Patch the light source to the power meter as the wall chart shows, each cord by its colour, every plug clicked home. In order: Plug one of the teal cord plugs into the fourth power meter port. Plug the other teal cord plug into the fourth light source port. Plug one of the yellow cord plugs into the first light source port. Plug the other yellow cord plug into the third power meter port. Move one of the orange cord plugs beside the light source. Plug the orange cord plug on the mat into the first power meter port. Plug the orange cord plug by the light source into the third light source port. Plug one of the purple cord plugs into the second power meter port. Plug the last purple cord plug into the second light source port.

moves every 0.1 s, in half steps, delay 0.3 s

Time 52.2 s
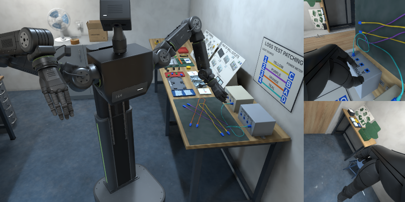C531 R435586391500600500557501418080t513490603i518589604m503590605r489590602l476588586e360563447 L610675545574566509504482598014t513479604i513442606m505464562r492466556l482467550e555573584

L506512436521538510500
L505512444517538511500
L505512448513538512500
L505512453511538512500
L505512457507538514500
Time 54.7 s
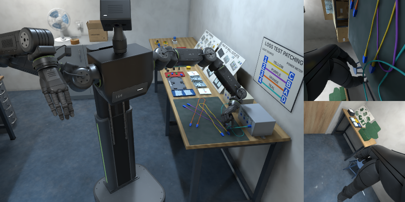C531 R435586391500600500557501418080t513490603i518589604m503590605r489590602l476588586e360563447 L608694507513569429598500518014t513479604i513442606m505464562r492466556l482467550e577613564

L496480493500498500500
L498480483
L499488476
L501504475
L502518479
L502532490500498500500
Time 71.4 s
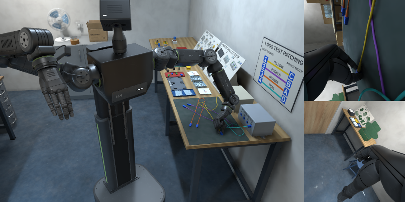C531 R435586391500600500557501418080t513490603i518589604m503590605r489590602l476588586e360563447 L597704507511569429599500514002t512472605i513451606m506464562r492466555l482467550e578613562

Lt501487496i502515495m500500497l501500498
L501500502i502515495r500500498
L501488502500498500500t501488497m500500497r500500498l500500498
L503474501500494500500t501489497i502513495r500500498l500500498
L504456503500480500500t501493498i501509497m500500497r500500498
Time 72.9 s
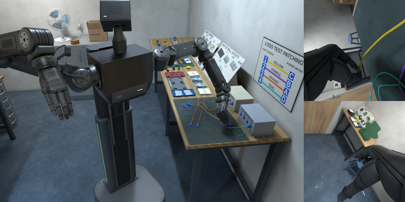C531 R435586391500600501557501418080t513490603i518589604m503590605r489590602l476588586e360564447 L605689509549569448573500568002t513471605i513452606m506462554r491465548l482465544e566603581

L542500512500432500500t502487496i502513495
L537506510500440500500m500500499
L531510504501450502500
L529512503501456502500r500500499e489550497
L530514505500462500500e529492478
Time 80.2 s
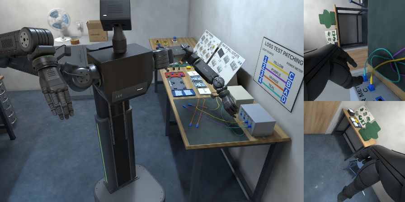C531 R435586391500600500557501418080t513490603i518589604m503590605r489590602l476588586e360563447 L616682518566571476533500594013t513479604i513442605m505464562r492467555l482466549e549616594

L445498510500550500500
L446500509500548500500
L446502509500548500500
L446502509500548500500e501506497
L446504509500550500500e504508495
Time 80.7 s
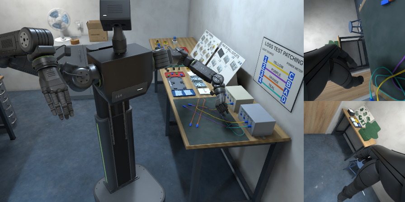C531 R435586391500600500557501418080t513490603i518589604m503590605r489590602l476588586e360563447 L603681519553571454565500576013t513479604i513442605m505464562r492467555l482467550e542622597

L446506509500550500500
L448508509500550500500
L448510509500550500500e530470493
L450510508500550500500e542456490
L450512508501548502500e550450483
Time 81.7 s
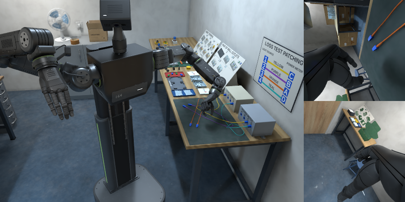C531 R435586391500600500557501418080t513490603i518589604m503590605r489590602l476588586e360563447 L580684522509570429599500513013t513479604i513442605m505464562r492467555l482467550e549615594

L463526503498548501500e558474450
L468536503498540501500e556486447
L472542503500530500500e547494451
L483532502
L490516503
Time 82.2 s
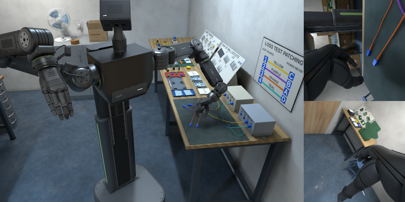C531 R435586391500600500557501418080t513490603i518589604m503590605r489590602l476588586e360563447 L570689523484569430597500477013t513479604i513442605m505464562r492467555l482467550e562607586

L496504502
hold
hold
L498514501500502500500
L496530502
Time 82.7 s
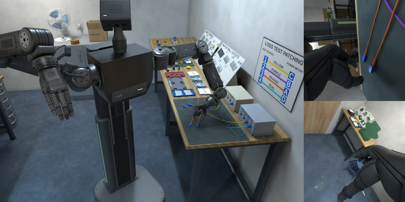C531 R435586391500600500557501418080t513490603i518589604m503590605r489590602l476588586e360563447 L567694524477569432595500467013t513479604i513442605m505464562r492467555l482467550e568606579

L496540502501502502500
L496540502
L498534501
L498528501
L498518501
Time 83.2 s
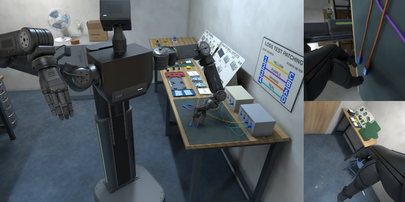C531 R435586391500600500557501418080t513490603i518589604m503590605r489590602l476588586e360563447 L567699524476569432594500466013t513479604i513442605m505464562r492467555l482467550e570607576

hold
hold
Li500501500
Lt501495500i501506499r500500499
Lt501491498i501510497m500500498r500500498l501500498
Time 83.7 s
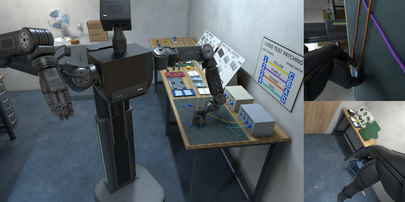C531 R435586391500600500557501418080t513490603i518589604m503590605r489590602l476588586e360563447 L567704524475569432594501466013t512479604i513442605m505464562r492467555l482467550e574609571

L498500501499498498500t502489498i502512497m500500497r500500497
L498498501499496498500t501491498i501509498
L498498501m500500497r500500498l501500498
Lt501496499m500500497r500500498
Lt500499500i500502500r500500498l500500498
Li500501500m500500498r500500498
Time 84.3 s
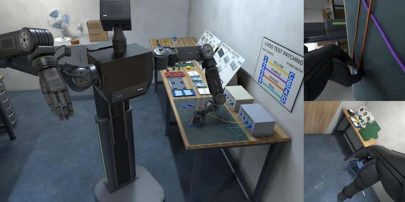C531 R435586391500600500557501418080t513490603i518589604m503590605r489590602l476588586e360563447 L567704524476569432594500467001t513471603i514450603m505464559r492467553l482467548e573608571

Lm500499499r500499499l500499499
Lt500498500i500502500
hold
Lr499499499l500499500
Lt500496499i500503499
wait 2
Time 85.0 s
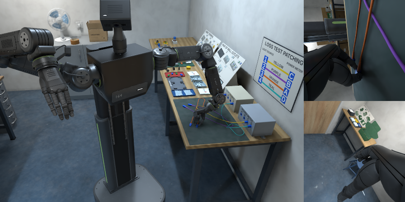C531 R435586391500600500557501418080t513490603i518589604m503590605r489590602l476588586e360563447 L567704524477569432595500468003t512472604i513451605m505463556r492466550l482466545e573608571

L498486501t501493498i501507498
L502470504500498500500t501491497i501509497m500500499r500499499l500500499
L505454511500484500500m500499498r500499498l500500498e467480550
L512442519500468500500t501490497i502510497e452470565
L518436531500450500500t501488496i502512495e435462578
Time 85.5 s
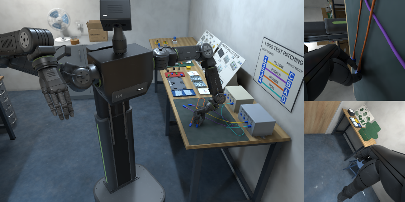C531 R435586391500600500557501418080t513490603i518589604m503590605r489590602l476588586e360563447 L567703524477569432595500468002t512471604i513451604m505463556r491465550l482466545e573608572

L528436542500440500500t502485495i503514494m500500499r500499499l500499499e421460579
L534442550500432500500t502483494i503516493e417464574
L542448555498430501500t503481492i503518492
L545456558497430499500t504479491i502520490
L551464559497430499500
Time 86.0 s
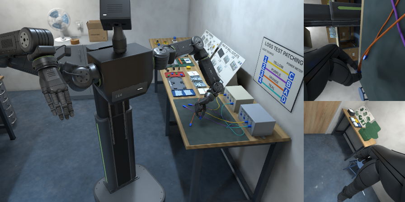C531 R435586391500600501557501418080t513490603i518589604m503590605r489590602l476588586e360563447 L572691529499570429600500498001t512471604i515452604m505462553r492464547l482465543e562602586

L552472561500430500500
L554476562500430500500
L555480564500432500500
L557486563499430498500e439504527
L560492564499430498500
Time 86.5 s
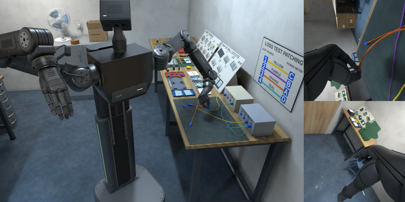C531 R435586391500600500557501418080t513490603i518589604m503590605r489590602l476588586e360563447 L583682542535570437587500549000t511470604i514452604m506462553r492464547l481465543e545596598

L561496563499430498500
L561500563500430500500
L562506560500430500500
L564514559500432500500
L563520558502432499500
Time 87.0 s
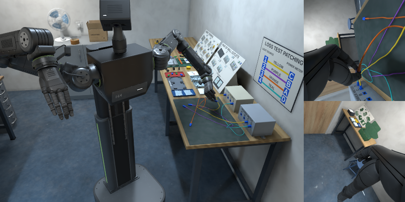C531 R435586391500600500557500418080t513490603i518589604m503590605r489590602l476588586e360563447 L597680557562569463551500586000t511470604i514452604m506462553r492464547l481465543e534596603

L560526550502438499500
L553532542502444499500
L549538533502460499500
L543542527500474500500
L534544518
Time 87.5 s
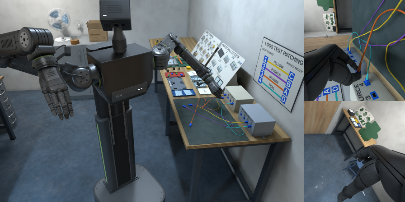C531 R435586391500600500557500418080t513490603i518589604m503590605r489590602l476588586e360563447 L611684570572570497504500600000t511470604i514452604m506462553r492464547l481465543e529602605

L526540511
L513526504t506479491
L505512502502500499500t505482493i503517493
Lt505489496i502510496m500500499
Lt503492497i501508497
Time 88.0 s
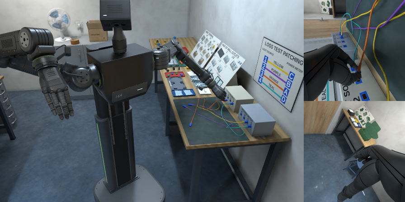C531 R435586391500600500557500418080t513490603i518589604m503590605r489590602l476588586e360563447 L619693576571570508489501599000t511470604i514452604m506462553r492464547l481465543e532611603

Lt502492498
hold
Lt500492498
L501500497
hold
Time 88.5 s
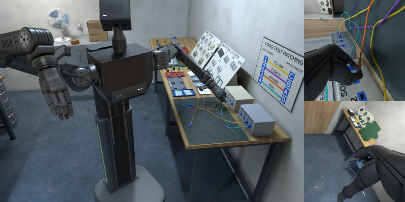C531 R435586391500600500557500418080t513490603i518589604m503590605r489590602l476588586e360563447 L620694576571569508489500599002t515471604i514452605m506462552r492464547l481465543e533613603

hold
hold
L509498500500506500500
L516496501502514499500t499491497m500500501
L521496501502516499500
L518496500502512499500
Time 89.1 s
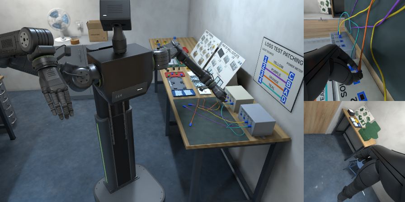C531 R435586391500600500557500418080t513490603i518589604m503590605r489590602l476588586e360563447 L620694576571570508489500599002t515471604i514452604m506462552r492464547l481465543e533613602

L513496500
L510498502500504500500
L508498503
L509500500
L509500500
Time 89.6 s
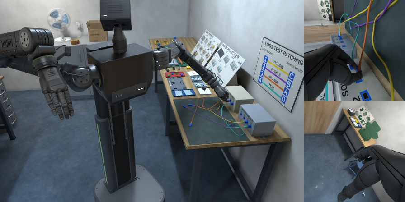C531 R435586391500600500557501418080t513490603i518589604m503590605r489590602l476588586e360563447 L624693576572569503497499600001t513471604i514452605m506462553r492464547l481465543e538612601

L509500500
L510500502t500489496i501510496
L512500501t500486495i502513495
Lt500483494i502514494
Lt501481492i503516493
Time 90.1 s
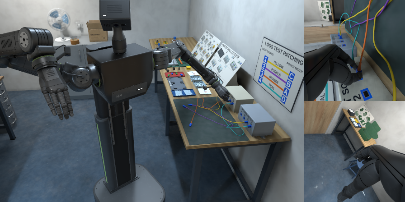C531 R435586391500600500557500418080t513490603i518589604m503590605r489590602l476588586e360563447 L625693576572569502498499600001t514471604i514452604m506462553r492464547l481465543e540613600

Lt501479491i504518492
Lt501477490i504519491
Lt501478490
hold
L502502499
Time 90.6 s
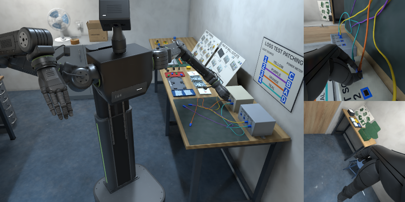C531 R435586391500600500557500418080t513490603i518589604m503590605r489590602l476588586e360563447 L625693576572569502498499600001t514471604i514453604m506462553r492464547l481465543e540613600

L494502496
L485500497
L478496496
L470488498t501486495i503514494
L469484496t500493498i501508497m500500499
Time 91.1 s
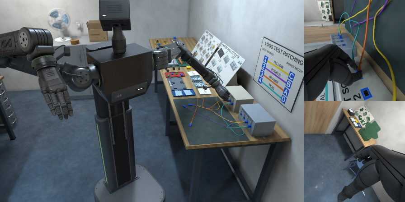C531 R435586391500600500557500418080t513490603i518589604m503590605r489590602l476588586e360563447 L625693576572569502498499600001t513471604i514453604m506462553r492464547l481465543e540613600

L476486497i501508497
Lt501492498
hold
hold
L506504499496494502500
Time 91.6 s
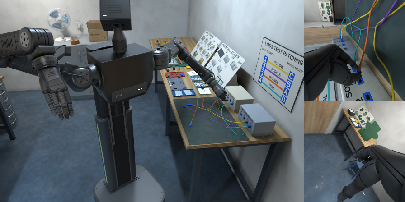C531 R435586391500600500557500418080t513490603i518589604m503590605r489590602l476588586e360563447 L620691575572569502498499600002t512471604i514452604m506462552r492464547l481465543e535610602

L513508500495488503500
L516510501493482504500
L516508501492480502500
L513506500492482502500
L513504500494486501500
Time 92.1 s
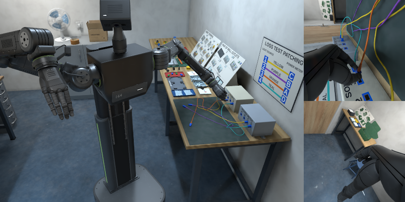C531 R435586391500600500557500418080t513490603i518589604m503590605r489590602l476588586e360563447 L620692575571570503495501600002t512471604i514452604m506462552r492464547l481465543e535611602

L512502501496492502500
L512500501
L509500500
L509500500t502491497m500500501
L507500501
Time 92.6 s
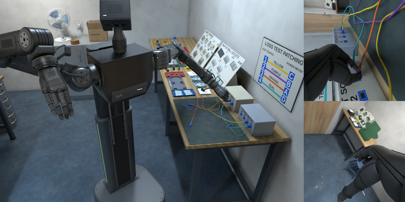C531 R435586391500600500557500418080t513490603i518589604m503590605r489590602l476588586e360563447 L624693576570571508483506598002t512471604i514452604m506462552r492464547l481465543e535614601

L509500500
L509500500t501490497i501509497
L509500500t501487496i502512496
L509500500t501485494i503514494
L507502501t500483494i503516493
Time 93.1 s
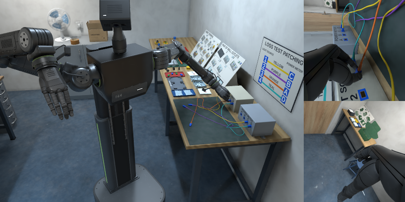C531 R435586391500600500557500418080t513490603i518589604m503590605r489590602l476588586e360563447 L625693576569572508483506598001t513471604i513452604m506462553r492464547l481465543e537614601

Lt500482493i503519491
L505502502t500480491i503521489
hold
Lt501476489i504524487
L507502505t502473486i506526484
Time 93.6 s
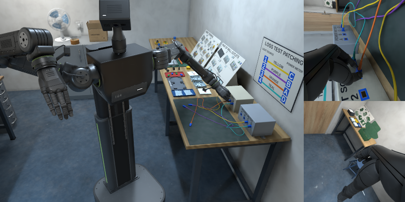C531 R435586391500600500557500418080t513490603i518589604m503590605r489590602l476588586e360563447 L626693576569572508483506598000t514470604i514452604m506462553r492464547l481465543e538614600

L511502508t502472486i506527484
L514502509
L516502510
L519504511
L522506509
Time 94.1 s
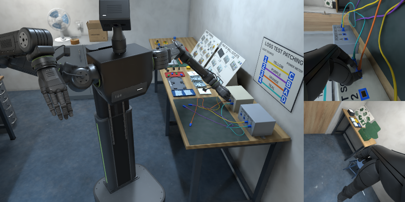C531 R435586391500600500557500418080t513490603i518589604m503590605r489590602l476588586e360563447 L626693576569572508483506598000t514470603i514452604m506462553r492464547l481465543e538614600

L525506510t503472485
L527508509
L524508508
hold
hold
